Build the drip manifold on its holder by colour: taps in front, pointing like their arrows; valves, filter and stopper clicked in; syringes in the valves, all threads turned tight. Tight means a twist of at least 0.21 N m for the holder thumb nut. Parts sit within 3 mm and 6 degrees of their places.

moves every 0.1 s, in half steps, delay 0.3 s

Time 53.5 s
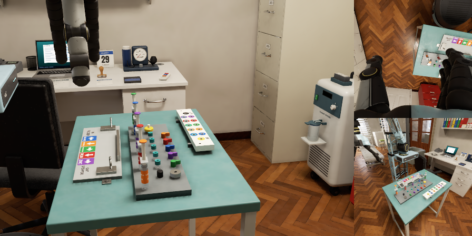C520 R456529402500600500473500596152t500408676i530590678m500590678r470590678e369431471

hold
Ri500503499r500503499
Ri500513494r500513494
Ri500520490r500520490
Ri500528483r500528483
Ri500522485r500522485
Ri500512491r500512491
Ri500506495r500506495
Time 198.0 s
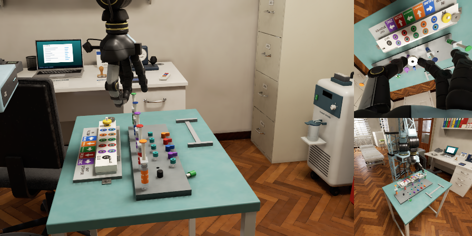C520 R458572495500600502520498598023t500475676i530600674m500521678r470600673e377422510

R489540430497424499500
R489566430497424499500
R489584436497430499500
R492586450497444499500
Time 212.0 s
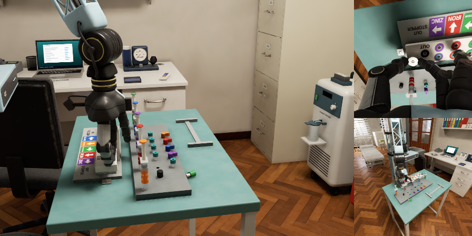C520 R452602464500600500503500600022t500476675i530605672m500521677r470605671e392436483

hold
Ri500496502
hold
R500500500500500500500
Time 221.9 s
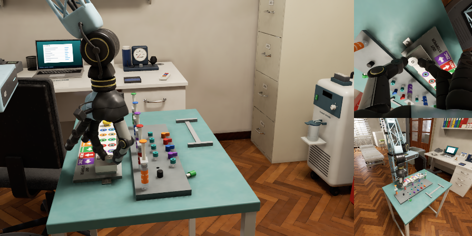C520 R452602465500600500424500564023t500476675i530616665m500522678r470617663e387438472

R502500499500590500500t500510497m500482493r500492505
R502498499500564500500t500508498m500485495r500494504
R502498499500532500500t500503499i500501500m500494498r500501500
R502500499500506500500t500499500i500502499m500501500r500505497
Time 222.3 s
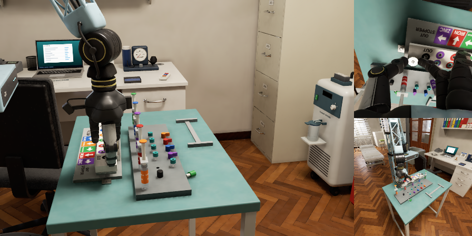C520 R452602465500600500488500599022t500476675i530609669m500521678r470607670e391436480

R502500499500482500500
R500500500500464500500t500499500
R498500501500436500500t500499500m500500499
R498500501498410501500t500497500m500502500
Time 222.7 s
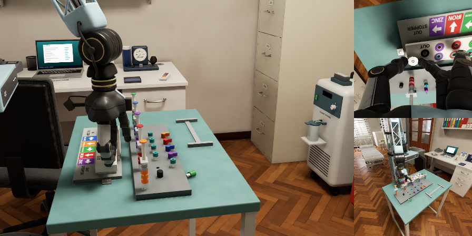C520 R453602464500600500501500600025t500475675i530610669m500523678r470608670e392436482

R498500501500396500500t500496500m500503500
R498500501500394500500t500499500i500503498m500501500r500506495
R497500499500408500500t500504500i500514488m500496500r500514489
R498500501500430500500t500504500
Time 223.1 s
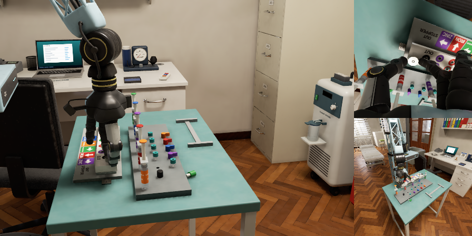C520 R453602465500600500442500581029t500473675i530611668m500525678r470610668e388437475

R500498500500460500500t500504500m500495500r500509493
R500498500500488500500t500499500i500507494m500499500
R500500500500516500500t500504499i500504496m500492497r500498502
R500500500500536500500t500508497i500499501m500486494r500493506
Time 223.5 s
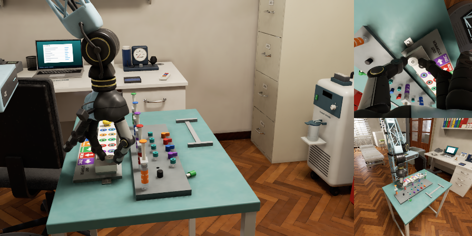C520 R452602465500600500409500542025t500474676i530618662m500523678r470623659e385439469

R502500499500562500500t500511496i500493505m500483493r500493506
R503500501500590500500i500492506m500484494r500492506e522488543
R503498501500606500500t500510497i500493505m500483494r500492506
R503498501500610500500i500492505r500492506
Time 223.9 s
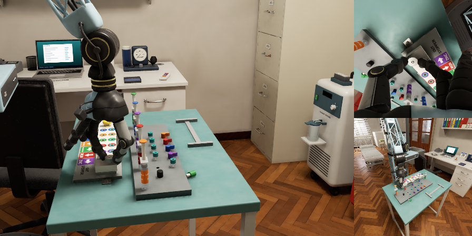C520 R452602465499600500417499556023t500475675i530619662m500521677r470621661e385439469

R504500499499594498500i500492505r500492505
R504498499499570498500i500492505m500484495r500492505
R504498499500540500500t500504499i500499501m500492498r500499501
R504500499500512500500t500499500i500505497m500499500r500505497
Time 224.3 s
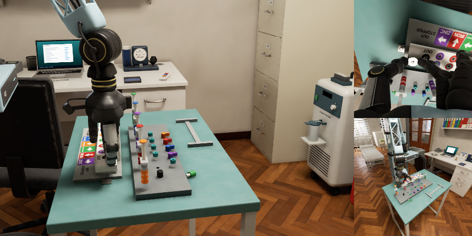C520 R452602464500600500485500599022t500476675i530608670m500521677r470610668e391436480

R502500499500488500500m500500499
R500500500500468500500t500499500
R500500500500442500500t500499500m500500499
R500500500500416500500t500498500m500501500
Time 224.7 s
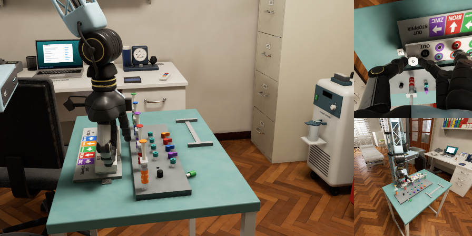C520 R453602464500600500501500600024t500475675i530608670m500523678r470610669e392436482

R498500501500398500500t500496500m500502500
R498500501500394500500t500497500m500502500
R498500501500404500500t500503501i500514488m500498501r500513490
R498500501500426500500m500496501
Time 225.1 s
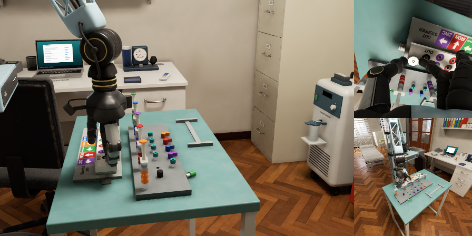C520 R453602465500600500454500589027t500474675i530610668m500524677r470612667e390437477

R500500500500454500500
Rt500505500i500505496m500494500
R500500500500510500500t500504499i500501500m500494498r500502498
R500500500500532500500t500508497i500498502m500487495r500498501
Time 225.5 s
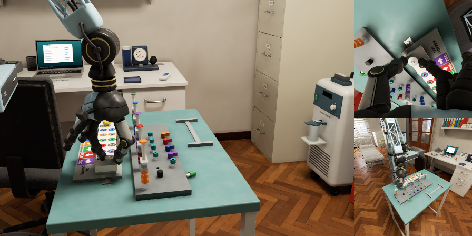C520 R452602465499600500410499544026t500475676i530621659m500523679r470622660e385439469

R500500500500556500500t500511495i500493506m500481492r500494505
R503500501500584500500i500493506r500492506
R503498501499604498500t500512496i500492506m500481493r500494505
R502498499499610498500i500492506r500496503
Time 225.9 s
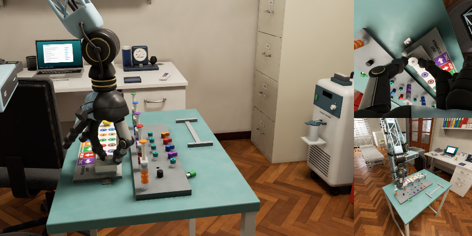C520 R452602465499600500420499559022t500476676i530622659m500522678r470617663e386438470

R502498499500598500500i500492506r500498501e522492547
R502498499500574500500i500492505r500498501
R502498499500548500500i500492505
Ri500492505r500496502
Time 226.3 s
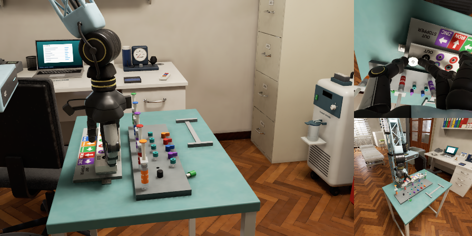C520 R452602464500600500475500597022t500477676i530614666m500522678r470610669e390437477

R502498499500504500500i500492505r500495503
Ri500492504r500494503
Rr500495503
Rt500506498i500499500m500489497r500499501
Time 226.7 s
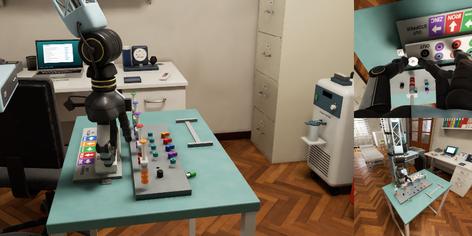C520 R452602464500600500504500600022t500477676i530604672m500522678r470606671e392436482

R503498501500494500500t500501500i500504498m500499500r500503499
R503498501500484500500t500499500i500505498m500501500r500503498
R502500499498470501500
R500500500498448501500t500499499m500501499
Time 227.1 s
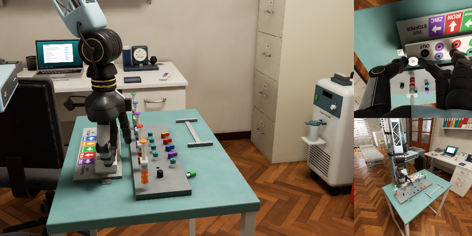C520 R452602464500600500503500600023t500476676i530599674m500522679r470603673e392436482

R498500501500420500500
R496500501500400500500t500495500m500504500
R497500499500392500500t500495500i500510493m500505500r500510494
R500500500500400500500t500502500i500522484m500497500r500520485
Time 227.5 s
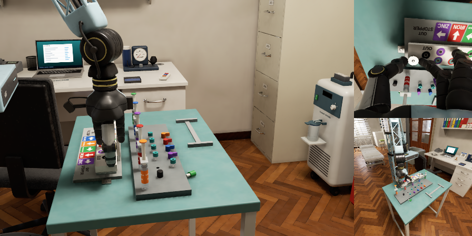C520 R453602465500600500475500597026t500475676i530603673m500524678r470605672e391436480

R500500500500422500500t500505500
R498500501500448500500t500505500
Rt500504500m500495500
R500500500502504499500t500502499i500501499m500496498
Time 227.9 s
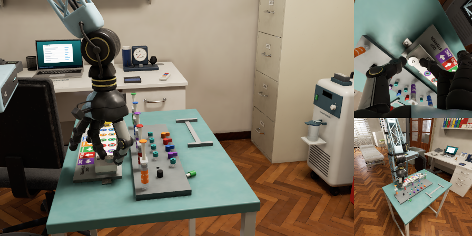C520 R452602464500600500413500550027t500474676i530621661m500524678r470619662e386439470

R500500500502528499500t500506498i500495504m500489496r500501499
R500500500500552500500t500511496i500493506m500483494r500497502
R503500501500578500500t500511496i500492506m500483494r500494505
R503498501500600500500t500511496i500492506m500483494r500493505
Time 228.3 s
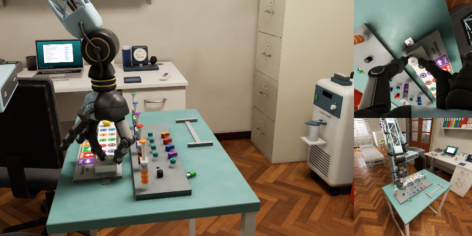C520 R452602464500600500412500548024t500475676i530623658m500522678r470620661e385439469

R503498501500608500500i500492506r500495503
R503498501500602500500i500492505r500496503
R504498499500580500500i500492505r500494504
R504498499500554500500t500507498i500496502m500489497r500496503
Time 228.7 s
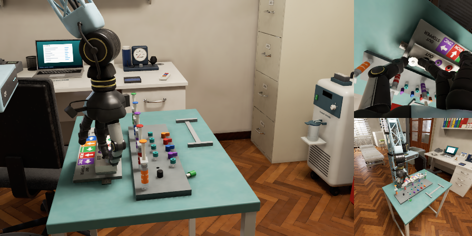C520 R452602465500600500452500588022t500476675i530615665m500521678r470612668e388437475

Rt500502499i500503498m500497499r500500499
R502500499500496500500t500499500i500506497m500500499r500503498
R500500500500474500500i500505497m500501500
R500500500500454500500t500499500
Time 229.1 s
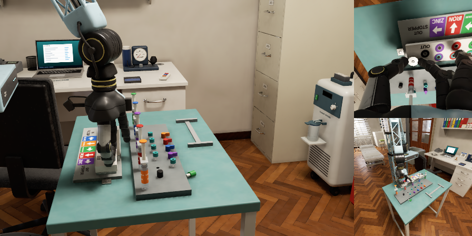C520 R452602464500600500503500600022t500476675i530607670m500522678r470607671e392436481

R498500501498426501500t500499500m500501500
R498500501500402500500t500496500m500503500
R498500501500394500500t500496500m500503499
R499500498500398500500t500501500i500512490m500498500r500515488
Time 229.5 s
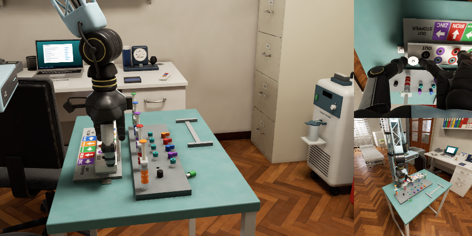C520 R453602464500600500479500598026t500475675i530612667m500524678r470610669e391436480

R498500501500416500500t500504500m500496500
R500500500500440500500i500510492
Rt500504500m500496500
R500500500500500500500t500501500m500497499
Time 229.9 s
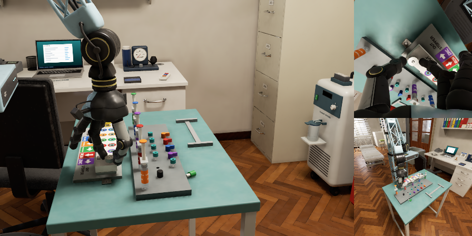C520 R452602465499600500414500552027t500473675i530620660m500524678r470620661e386439469

R500500500500524500500t500504499i500496504m500490497r500498502
R500500500500546500500t500508497i500493506m500484494r500494505
R501500502500574500500t500510496i500493506m500483493r500491508e518488538
R503498501500596500500t500511496i500492506m500483494r500492507
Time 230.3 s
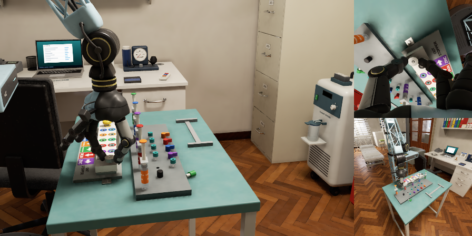C520 R452602465499600500410500544025t500475676i530625657m500523678r470624657e385439468

R503498501500608500500i500492506r500492506
R502498499500606500500i500492506r500492506
R504498500499584498500i500492505
R504498500499558498500t500508498i500495503m500487496
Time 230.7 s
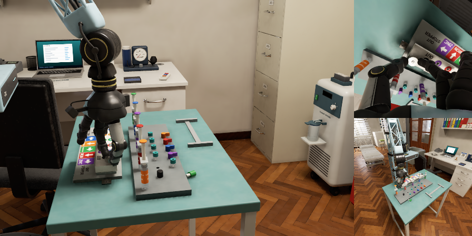C520 R452602465499600500449499586022t500476675i530616664m500521677r470616664e388437474

R502498499500528500500t500503499i500501499m500496499r500502499
R502500499500502500500t500499500i500506496m500501500r500503498
R502500499500478500500
R500500500500458500500t500499500i500503498
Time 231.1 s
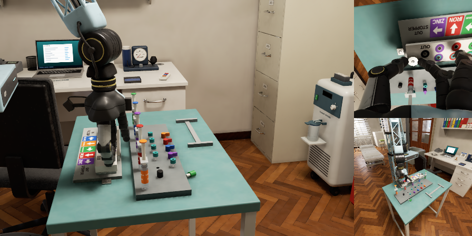C520 R452602464500600500503500600023t500476675i530608669m500522678r470609670e392436482

R500500500500430500500t500499500m500500499
R498500501500406500500t500497500m500502500
R498500501500396500500t500496500m500503500
R497500499500396500500t500500501i500512491m500501500r500509493
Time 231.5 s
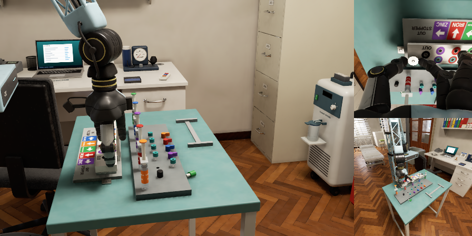C520 R453602465500600500473500596026t500474675i530613666m500524678r470611668e390437478

R498500501500412500500t500504500m500496500r500513489
R498500501500436500500m500496500
R500498500500466500500t500505500m500496500
R500500500500494500500t500501500m500499500
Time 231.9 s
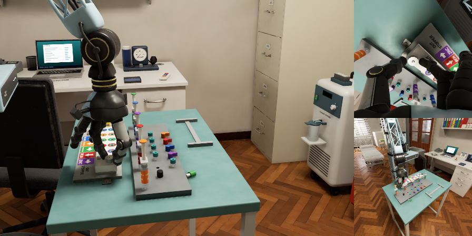C520 R452602465499600500416499554028t500473676i530622660m500525678r470618663e386439469

R500500500500520500500t500505498i500499500m500492497r500503497
R501500502500540500500t500509497i500495504m500485495r500499501
R501500502500568500500t500511496i500492507m500483494r500495504
R503500501500594500500i500493506r500493505
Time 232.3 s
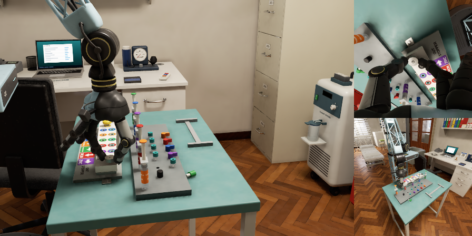C520 R452602465499600500409499543025t500475676i530623658m500523678r470620661e385439468

R503498501500606500500t500512496i500494504m500483494r500492506
R502498499500608500500t500511496i500495504r500492505
R502500499500590500500i500497502r500492505
R502498499500564500500
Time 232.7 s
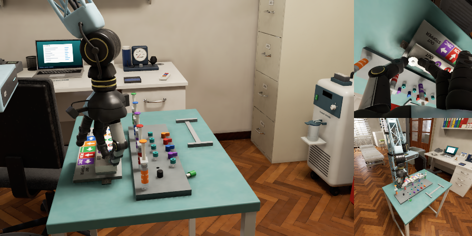C520 R452602465499600500446499584022t500476675i530613667m500521677r470614666e388438473

R502498499500536500500r500494504
Ri500499501r500494503
hold
hold
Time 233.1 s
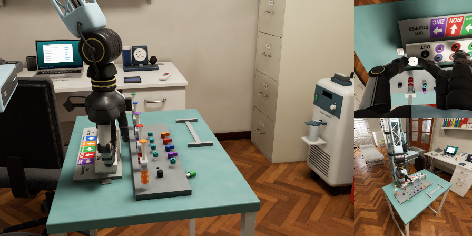C520 R452602464500600501501499600022t500477675i530608670m500522678r470606671e391436480

R500500500500500500500r500497501
Ri500501499r500496502
hold
Rr500497501
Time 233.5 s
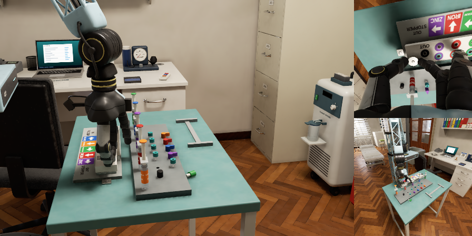C520 R452602464500600501504499600022t500477675i530606671m500522678r470600674e392436481

R500500500500500500500
hold
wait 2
R502500499500496500500t500509497m500486495
R503498501498488501500t500503499i500502499m500495498
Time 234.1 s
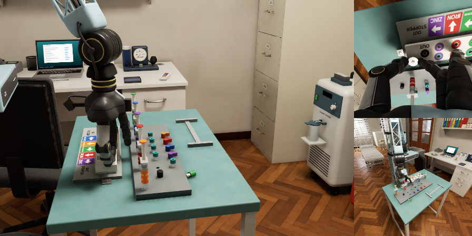C520 R452602464500600501505499600022t500477675i530603674m500522678r470595676e392436481

R503498501498476501500t500499500i500501500m500501500
R503500501499460498500
R502500499499432498500t500499500
R497500499500406500500i500499501m500501500
R497500499500394500500t500497500i500501499m500502500r500504498
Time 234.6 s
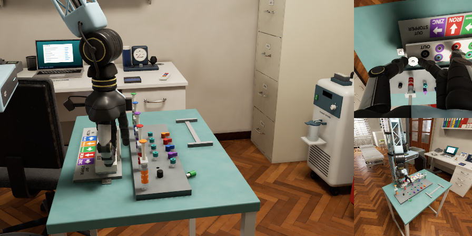C520 R452602465499600500492500600025t500475676i530603673m500523678r470595676e391436480

R497500499500394500500t500499500i500512492m500499500r500527483
R498500501500412500500t500501500i500522484r500529481
R500500500500436500500t500507498i500516488m500491497r500519488
R500498500500468500500t500511497i500505496m500485495r500498501
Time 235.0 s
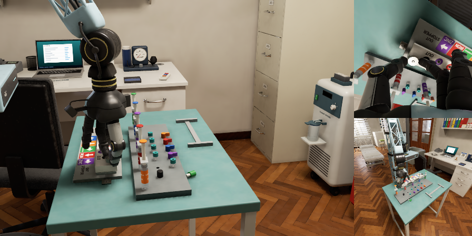C520 R452602464500600500439500579027t500474676i530603674m500525678r470595676e388438473

R500500500500494500500t500511496i500495503m500483494
R501500502500520500500i500493505r500492506
R500498500500540500500t500510497i500494504r500492505
R500498500500568500500i500498501r500492505
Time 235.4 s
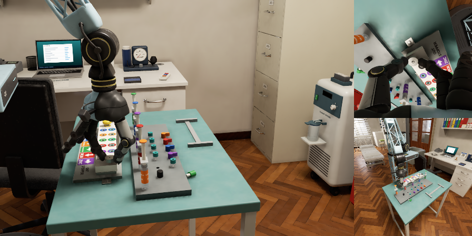C520 R452602464500600500409500540023t500476675i530619662m500522677r470620661e385439467

R503500501500594500500i500501499m500484494r500492505
R503500501500606500500i500503498r500492505
R503498501500608500500r500492504
R503498501500590500500i500504497r500491504
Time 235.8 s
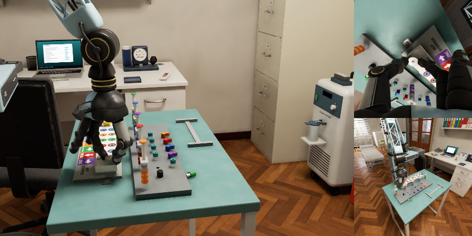C520 R452602465500600500424500565022t500477675i530606672m500522677r470609668e386438471

R502500499500564500500t500509497i500503498m500486495r500494503
R502500499500534500500t500504499i500501499m500494498r500501500
R502500499500506500500t500499500i500501500m500501500r500505498
R502500499500482500500
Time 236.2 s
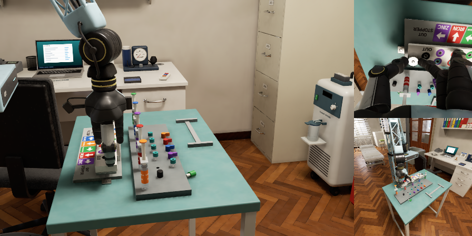C520 R452602465500600500488500599022t500477675i530604673m500522677r470599674e391436479

R500500500500464500500t500499500
R500500500500436500500t500499500m500501500
R498500501500410500500t500497500m500502500r500502499
R498500501500396500500t500496500m500503500r500502499
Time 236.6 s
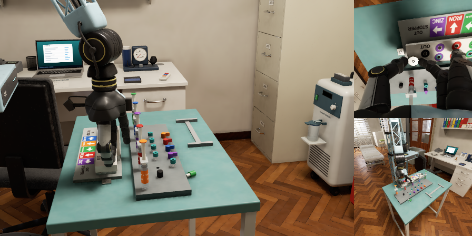C520 R453602464500600500498500600025t500475675i530603673m500524677r470601673e391436480

R498500501500394500500t500499500i500504498m500501500r500510494
R498500501500408500500t500504500i500521484m500497500r500522485
R499500498500430500500
R500498500500460500500t500504500m500496500
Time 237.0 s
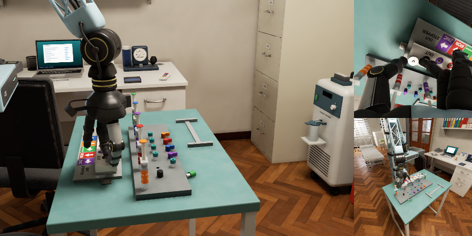C520 R452602465499600500442500581029t500473676i530604673m500526678r470603672e388438473

R500500500500488500500t500499500m500501500
R501500502500514500500t500504499i500500499m500494498r500501499
R501500502500536500500t500508497i500495504m500487495r500497503
R501500502500564500500t500511496i500493506m500483494r500493506
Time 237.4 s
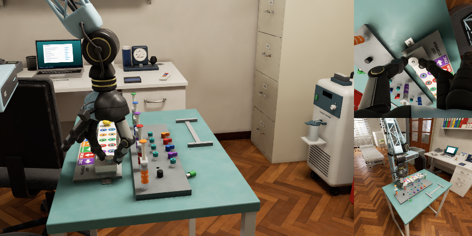C520 R452602465499600500408500540025t500475676i530624658m500524678r470623659e384439467

R500500500500590500500i500492506r500490508
R502500499500604500500t500511497i500492506r500491507
R502500499500608500500t500510497i500492506r500493505
R502498499500594500500i500492505r500495503
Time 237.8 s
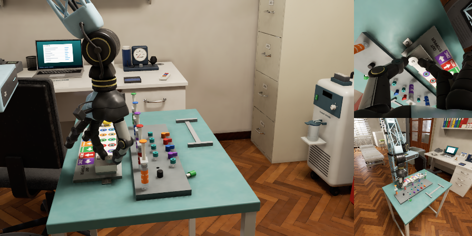C520 R452602465499600500422500562022t500477675i530620660m500522677r470620661e386439470

R503498501499570498500i500492505m500485495r500497502
R503500501499538498500t500505499i500499501m500493498r500501500
R502500499500510500500t500500499i500505497m500500501r500503498
R502500499500488500500t500499500i500506496m500501500e503500501
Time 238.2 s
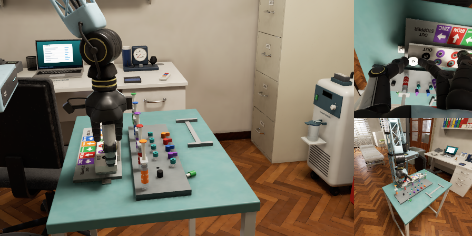C520 R452602464499600500485500599022t500477675i530611668m500522677r470610669e390437478

R500500500500468500500
R499500503500442500500t500499500m500500499
R498500501500414500500t500499500m500501500
R498500501500398500500t500497500m500503500
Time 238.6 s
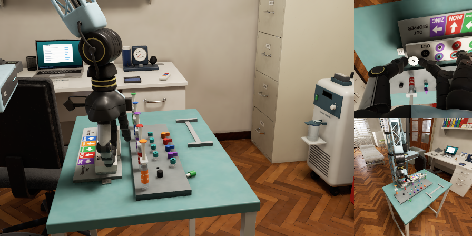C520 R453602464500600500496500600025t500476675i530612667m500524678r470609670e391436480

R498500501500394500500
R500500500500404500500t500503500i500512491m500498501r500516487
R499500498500424500500
R500500500500454500500
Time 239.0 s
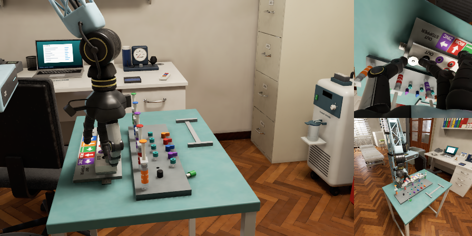C520 R452602465500600500445500584027t500474676i530613666m500525677r470608670e388437474

Rt500501500m500495500
R500500500500510500500t500503499i500500499m500494498
R500500500500532500500t500507498i500497502m500488496r500501499
R501500502500556500500t500512496i500493506m500482493r500497503
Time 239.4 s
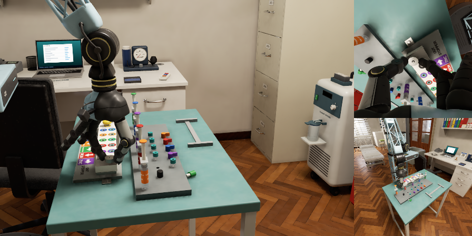C520 R452602464500600500409500542025t500475676i530624658m500524678r470619662e385439467

R501500502500584500500i500493506m500483494r500494505
R503498501500602500500t500512496i500494505m500483494r500493505
R503498501500610500500i500494504r500493505
R502500499500598500500i500495503
